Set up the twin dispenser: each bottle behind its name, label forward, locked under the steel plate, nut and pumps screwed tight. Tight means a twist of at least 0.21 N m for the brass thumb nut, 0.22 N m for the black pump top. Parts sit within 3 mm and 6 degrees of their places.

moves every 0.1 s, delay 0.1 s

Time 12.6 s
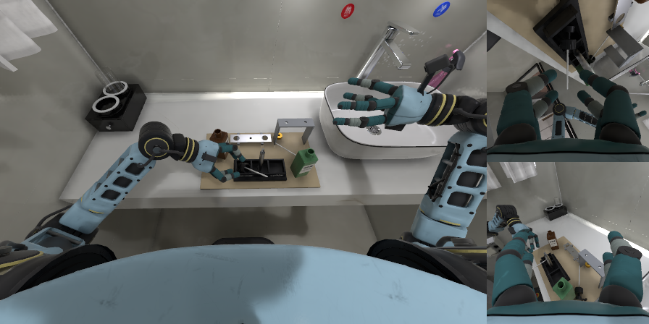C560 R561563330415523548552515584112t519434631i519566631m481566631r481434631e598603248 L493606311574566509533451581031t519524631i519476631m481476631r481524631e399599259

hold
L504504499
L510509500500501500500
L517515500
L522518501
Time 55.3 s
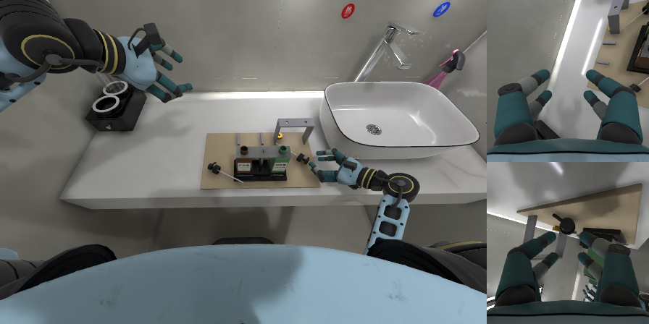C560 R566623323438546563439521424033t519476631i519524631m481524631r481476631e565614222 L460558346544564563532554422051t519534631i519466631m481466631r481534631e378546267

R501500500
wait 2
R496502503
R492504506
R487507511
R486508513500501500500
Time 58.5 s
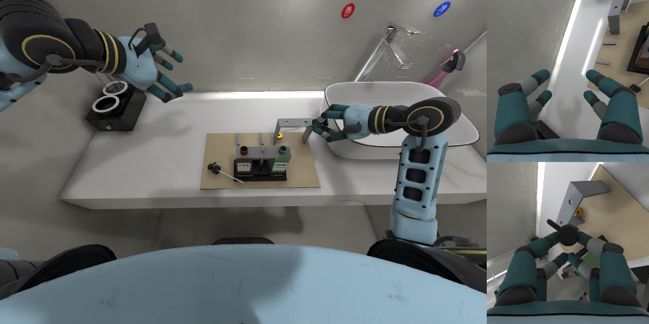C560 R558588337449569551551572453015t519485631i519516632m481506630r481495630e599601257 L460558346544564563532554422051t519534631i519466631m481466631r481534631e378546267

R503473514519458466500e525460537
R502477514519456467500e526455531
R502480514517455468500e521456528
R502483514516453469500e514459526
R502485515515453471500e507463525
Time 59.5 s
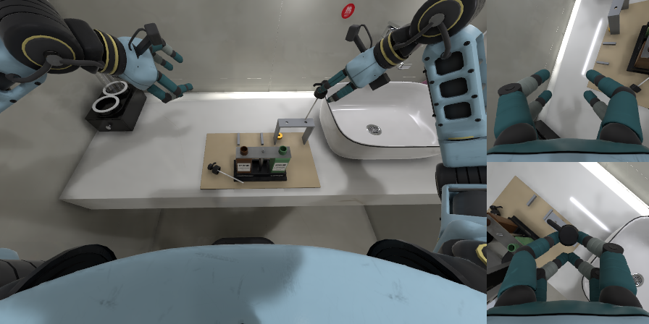C560 R561574352467589533572501570015t519485631i519516632m481506630r481495630e609570280 L460558346544564563532554422051t519534631i519466631m481466631r481534631e378546267

hold
hold
hold
hold
hold
hold
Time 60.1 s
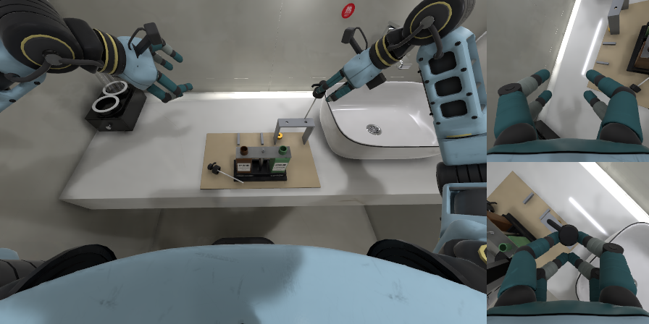C560 R561576354467588534571500571015t519485631i519516632m481506630r481495630e609570279 L460558346544564563532554422051t519534631i519466631m481466631r481534631e378546267

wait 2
R499501498497500498500
R499503497494500497500
R499508497494500497500
R499515498
R500526498499500499500
R500536499
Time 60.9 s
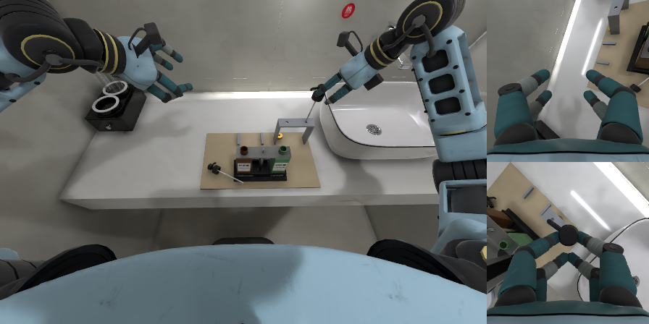C560 R561581353470591528571502571015t519485631i519516632m481506630r481495630e608571280 L460558346544564563532554422051t519534631i519466631m481466631r481534631e378546267

R500543499
R500545499
R501539498
R500532498
R500523498
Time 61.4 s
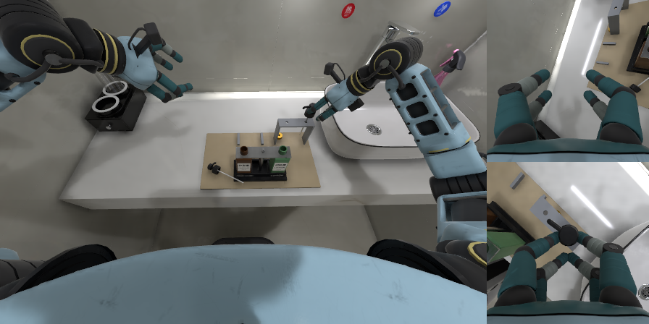C560 R561598353470591528571502571015t519485631i519516632m481506630r481495630e610576274 L460558346544564563532554422051t519534631i519466631m481466631r481534631e378546267

R500518499
R500511499
hold
hold
hold
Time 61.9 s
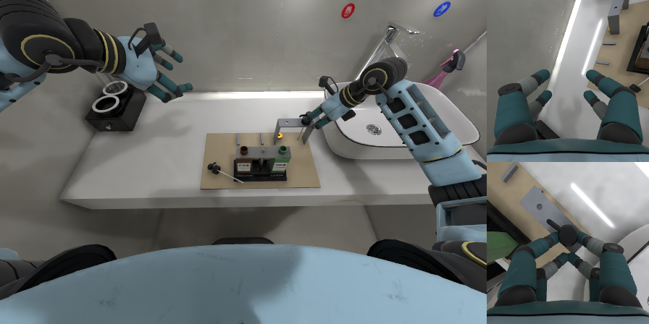C560 R561604353470591528571501571015t519485631i519516631m481506630r481495630e611577273 L460558346544564563532554422051t519534631i519466631m481466631r481534631e378546267

Ri500483493m500487493
Rt500506497i500488495m500495496r500505496
Rt500497499i500500499m500508500r500492500
Rt500491500i500507500m500518501r500482501
Rt500491501i500509501m500517502r500483502
Rt500493501i500511501m500512501r500488501
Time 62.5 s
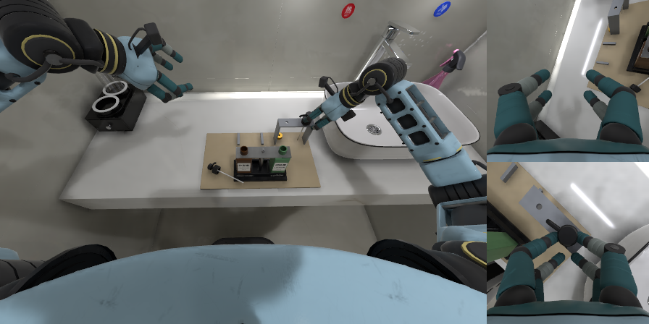C560 R561604353470591528571502571026t519478631i519519630m481519631r481481631e611577273 L460558346544564563532554422051t519534631i519466631m481466631r481534631e378546267

Ri500509501
Rt500499500i500507500
R500498499
R502492497i500499500
R505484494i500497500m500501500r500499500
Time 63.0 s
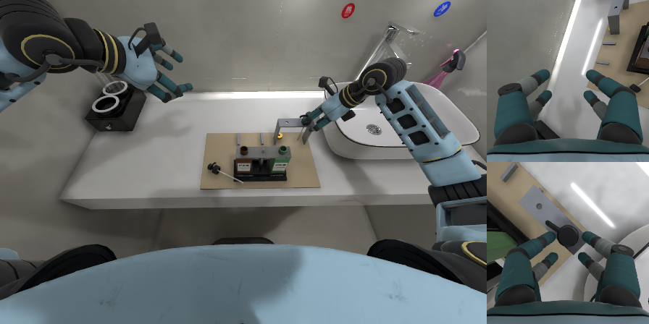C560 R561603353470591528571502571037t519475631i519528631m481524631r481476631e611577272 L460558346544564563532554422051t519534631i519466631m481466631r481534631e378546267

R507473491503501502500e506494495
R507466490507503504500t500499500i500499500m500502500r500498500
R501469489514505509500
R494477488520506512500t500498500i500501500m500502500r500498500
R487488486524507514500
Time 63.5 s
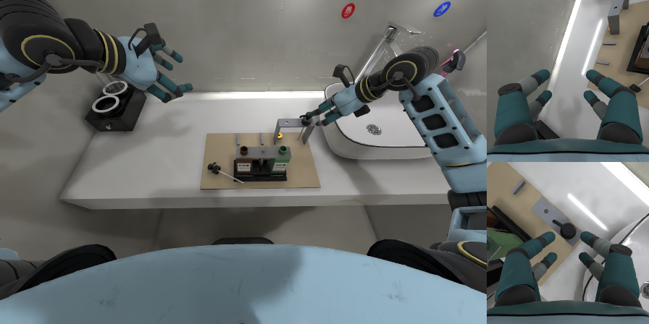C560 R562591349464583543575498567036t519474631i519526631m481526631r481474631e617574264 L460558346544564563532554422051t519534631i519466631m481466631r481534631e378546267

R483498485526507515500t500498500i500502500m500502500r500498500e518496445
R479511484527506515500e509508444
R478524484528506515500
R480538485527506514500
R484549487526507513500
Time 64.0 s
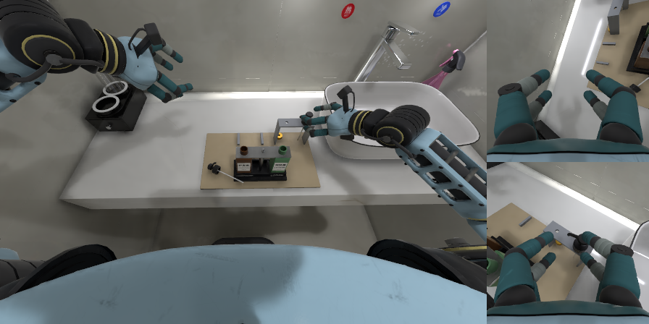C560 R553597344456550574582490556040t519472631i519528631m481528631r481472631e619581240 L460558346544564563532554422051t519534631i519466631m481466631r481534631e378546267

R489555489523506511500
R492555491519506508500e455544457
R494545493514504505500e463531471
R496533495509503504500e473520483
R498519497505502502500
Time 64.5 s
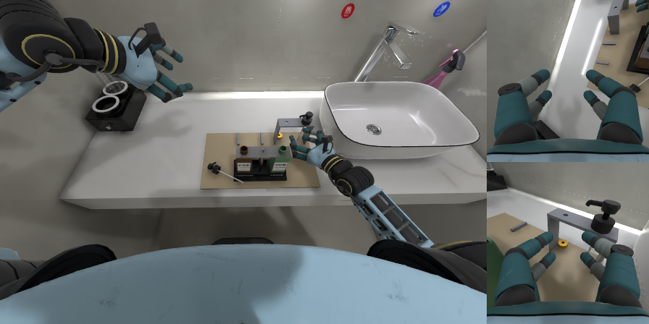C560 R550617342457522587587486546040t519472631i519528631m481528631r481472631e602598223 L460558346544564563532554422051t519534631i519466631m481466631r481534631e378546267

hold
hold
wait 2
Rt500501500
Rt500510502i500497502m500497502r500503502
Rt500528502i500493506m500493506r500506506
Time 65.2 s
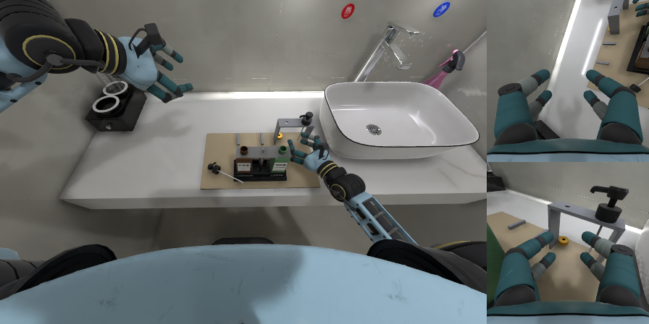C560 R550619341458521588588486545037t519475632i519527631m481528632r481472632e601599222 L460558346544564563532554422051t519534631i519466631m481466631r481534631e378546267

Rt500545495i500487508m500486508r500514508
Rt500553483i500486506m500485506r500515506
Rm500489503r500511503
Rt500524485i500490500
Rt500515490i500485499m500496500r500504500
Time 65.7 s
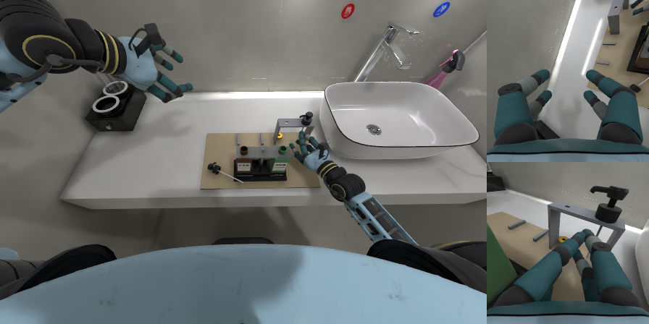C560 R550619341458521588588486545000t519520629i519531641m481512640r481487640e601599222 L460558346544564563532554422051t519534631i519466631m481466631r481534631e378546267

Rt500512491i500484499
R500500500t500512492
R497501506m500500499
R494502514t500513491m500501500r500499500
R490504522i500484499r500501500
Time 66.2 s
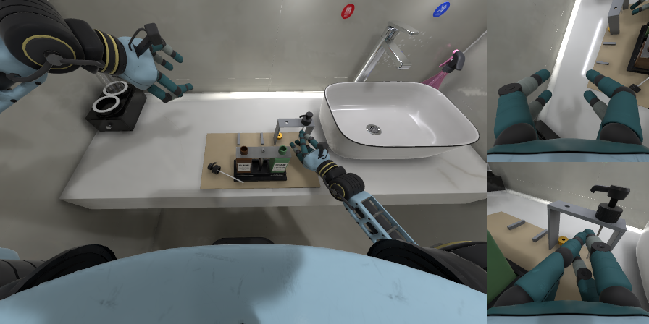C560 R548620345458521588588486545000t519520629i519531641m481511640r481489640e600601224 L460558346544564563532554422051t519534631i519466631m481466631r481534631e378546267

R488505527t500512492
R486506530m500501500r500501500
R485506530
R486506529
R487506527
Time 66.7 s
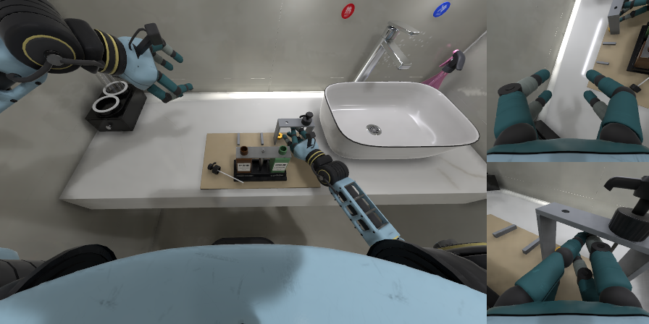C560 R543623357458521588588486545000t519521629i519531641m481512640r481490640e593607236 L460558346544564563532554422051t519534631i519466631m481466631r481534631e378546267

R491505520m500499500
R495505513
R498506506
R499506502m500501500
R500505499m500499500
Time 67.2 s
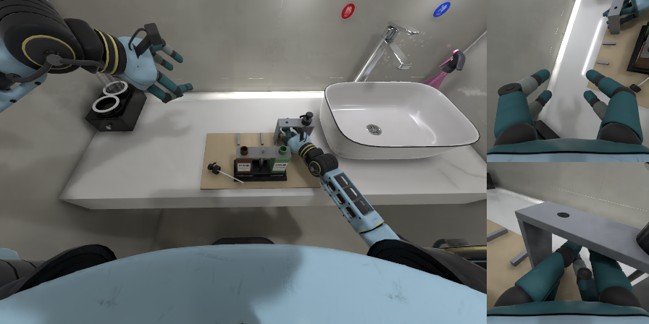C560 R540626363458521588588486545000t519521629i519531641m481511640r481490640e591609243 L460558346544564563532554422051t519534631i519466631m481466631r481534631e378546267

hold
R503501494
R506500489
R509499484r500503499
R510499482
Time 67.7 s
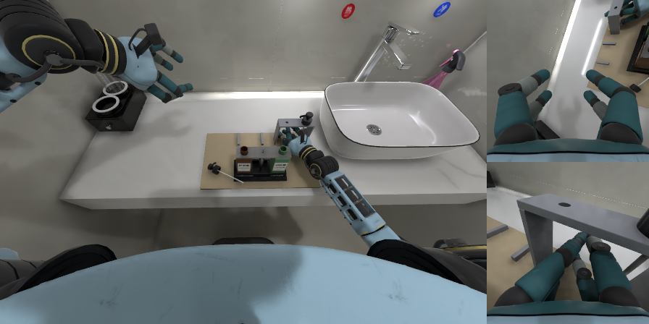C560 R542626360458521588588486545000t519521629i519531641m481510640r481491640e592608240 L460558346544564563532554422051t519534631i519466631m481466631r481534631e378546267

R511499481r500501499
R510500481r500497500
R511500482r500497501
R510500482
R510500482
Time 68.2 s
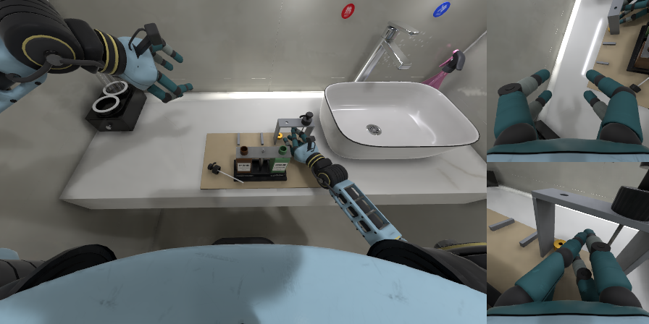C560 R547626352458521588588486545000t519521629i519531641m481510640r481489640e597604232 L460558346544564563532554422051t519534631i519466631m481466631r481534631e378546267

R510499481
R510499481
R510499482r500499500
R510500482r500500499
R510500482r500499500
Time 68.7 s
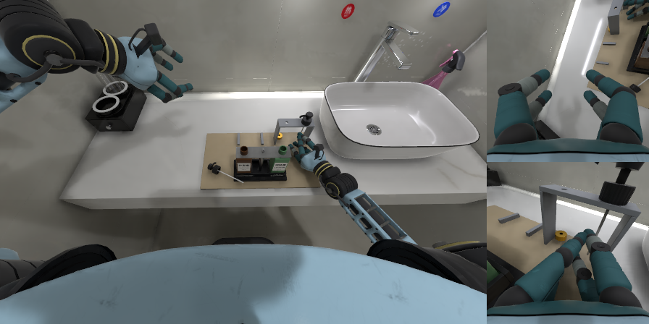C560 R551626344458521588588486545000t519521629i519531641m481510640r481490640e602599225 L460558346544564563532554422051t519534631i519466631m481466631r481534631e378546267

R510500482r500501500
R509499484r500500501
R506500489
R502499495
R501494499499499500500r500499500
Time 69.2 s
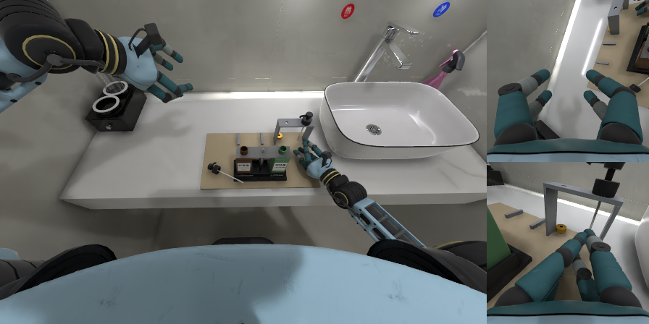C560 R554626338458521588588486545000t519521629i519531641m481510640r481489640e605595221 L460558346544564563532554422051t519534631i519466631m481466631r481534631e378546267

R500489499499498498500
R500489498496495494500
R499492497493491489500r500499500
R500495498489487483500
R499496498486483478500
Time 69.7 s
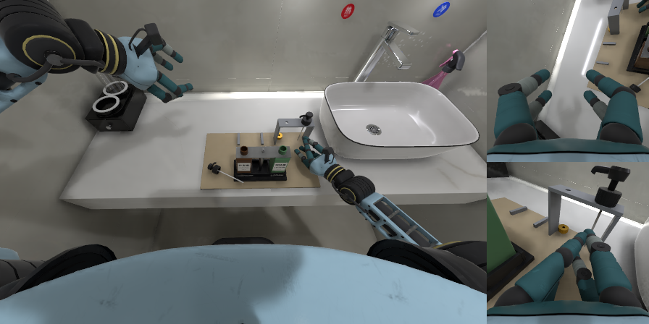C560 R554623337453533582581480555000t519521629i519531641m481510640r481489640e613588225 L460558346544564563532554422051t519534631i519466631m481466631r481534631e378546267

R498496497484482476500
R499496497483481475500
R500496496483481474500
R501496496484481474500
R499496496483480475500
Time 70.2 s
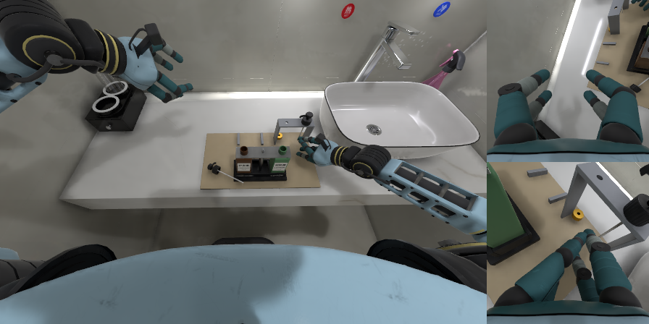C560 R554623336453569555553471580000t519521629i519531641m481510640r481488640e623569245 L460558346544564563532554422051t519534631i519466631m481466631r481534631e378546267

R497496496483480475500
R495495496483480475500
R495495497483480475500
R495496498484481476500
R495497498485482478500
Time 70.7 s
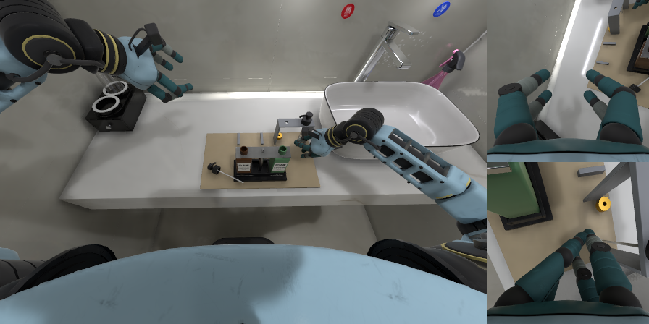C560 R553622334475595520513483598000t519521629i519531641m481510640r481488640e615579261 L460558346544564563532554422051t519534631i519466631m481466631r481534631e378546267

R496497498489486482500
R496498498492490487500
R498498499495495492500
hold
R499499499
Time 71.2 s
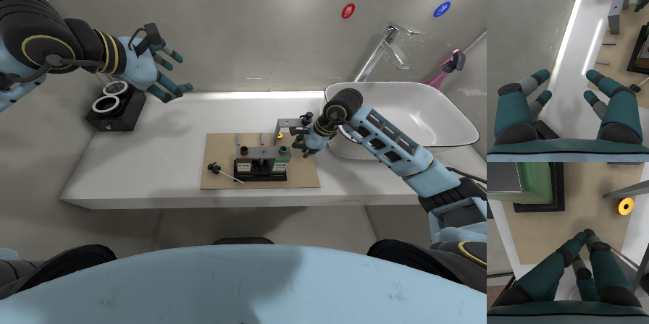C560 R553621333489599508500492600000t519521629i519531641m481510640r481488640e609581272 L460558346544564563532554422051t519534631i519466631m481466631r481534631e378546267

hold
hold
R500500500504503502500
R499500501508507505500
R499500503513513509500
R499499505517518513500
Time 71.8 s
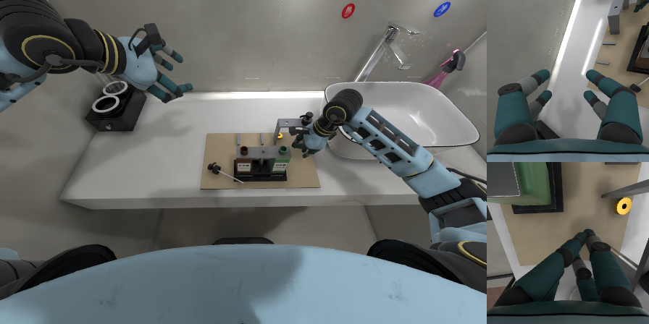C560 R552621334485597517508485598000t519520629i519531641m481510640r481488640e611581269 L460558346544564563532554422051t519534631i519466631m481466631r481534631e378546267

R499499506521521517500
R498499506522523520500e519494460
R498499507522522523500e517493459
R498498507522521525500
R497499508522520527500
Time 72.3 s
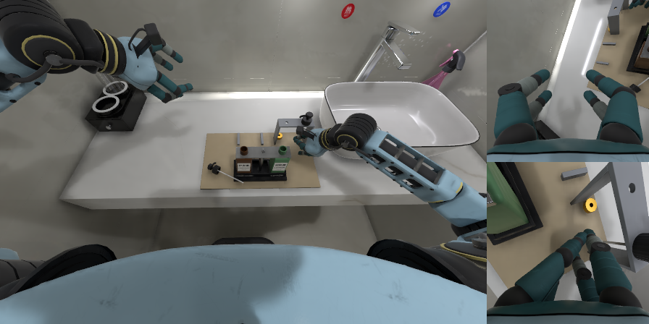C560 R551621338471582549543465583000t519521629i519531641m481510640r481488640e619578252 L460558346544564563532554422051t519534631i519466631m481466631r481534631e378546267

R496499507521519528500
R496499507520516530500e487529458
R496500507519514531500e470548450
R499501507519513532500e456556448
R500502508518512530500e451552457
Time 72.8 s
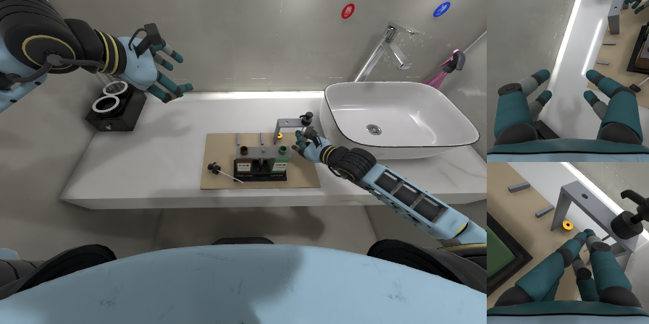C560 R548620343458543580579474556000t519520629i519531641m481510640r481488640e612591234 L460558346544564563532554422051t519534631i519466631m481466631r481534631e378546267

R497504515514509524500e455542479
R491507523509506516500e462534502
R486508531
R484509532 L500500500
R484508531
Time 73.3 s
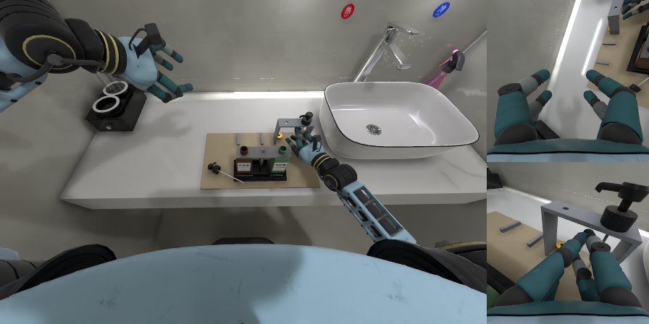C560 R545622353457521588588487546000t519520629i519531641m481510640r481488640e597605234 L460558346544564563532554422051t519534631i519466631m481466631r481534631e378546267

R486508528
R489507521500500500500
R493506513
R497507505
R499507501
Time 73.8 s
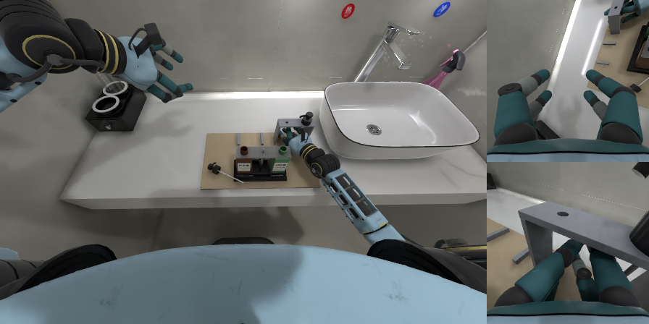C560 R540625362457521588588487546000t519520629i519531641m481510640r481488640e592608243 L460558346544564563532554422051t519534631i519466631m481466631r481534631e378546267

hold
hold
Rr500501500
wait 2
R502500496
R504500494r500501499
